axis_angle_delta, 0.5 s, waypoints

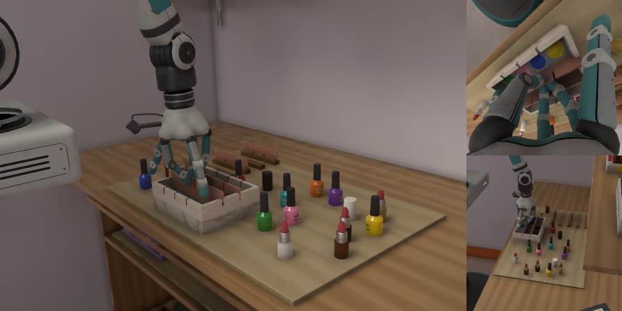R 431 59 943, 5 -2 -100, 100 5 5, 1, tips 0 -8 146, 100 -32 140, 7 7 147, -6 6 149, -89 -29 145. Base. Camera -30 -738 1270, 56 78 -30, 80 -59 -5

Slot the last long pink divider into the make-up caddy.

position: -0.1 0.0 -0.3; rotation: -0.05 -0.99 0.15 0.1; gripper: 0.0; thumb: 0.0 0.4 -0.2; index: 0.0 0.0 0.0; middle: -0.4 -0.4 -0.3; ring: 0.5 -0.6 -0.4; little: 0.0 0.0 0.0
base: 0.0 0.0 0.0
